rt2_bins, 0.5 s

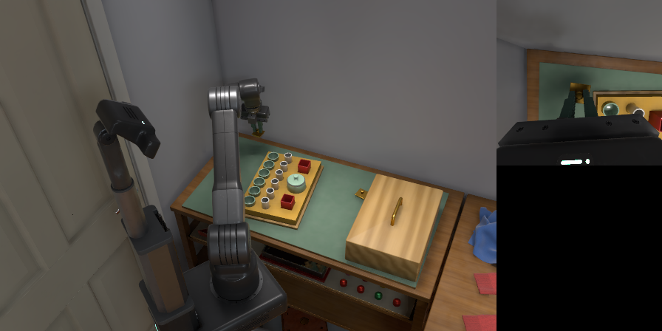R 483 596 137, 13 13 -98, 68 -73 0, 15. Base. Camera -276 -917 1445, 31 68 -66, 87 -49 -9

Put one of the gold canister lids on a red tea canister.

0 154 38 128 127 128 143 235 128 128 128
